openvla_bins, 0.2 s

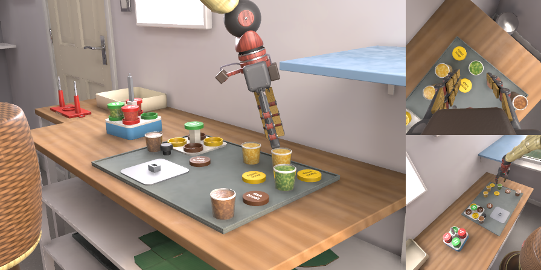R 167 0 1087, 29 92 25, -13 30 -95, 70. Base. Camera 1259, -4 -96 -29

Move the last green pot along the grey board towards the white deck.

132 130 121 128 128 127 136 128 128 128
